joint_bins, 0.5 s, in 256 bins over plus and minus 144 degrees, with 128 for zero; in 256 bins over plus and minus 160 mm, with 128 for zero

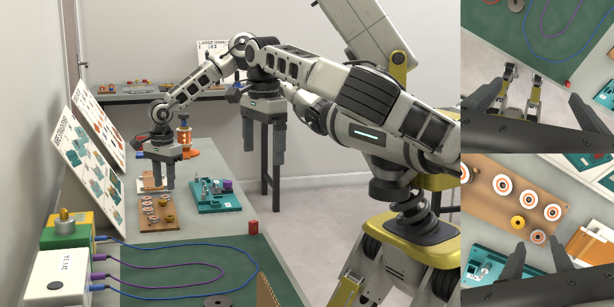R joints -27 125 -12 88 -49 56 147, 378 -527 878, -1 0 -100, 38 -92 -1, 39. L joints 117 3 -84 89 -63 98 -91, 335 -67 1077, 0 0 -100, 0 -100 0, 110. Torso joints 347. Base. Camera 956 931 1413, -46 -84 -28, -88 48 -1

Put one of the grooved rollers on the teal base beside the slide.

126 128 129 128 128 127 128 91 128 128 128 128 128 128 128 255 128 128 128 128
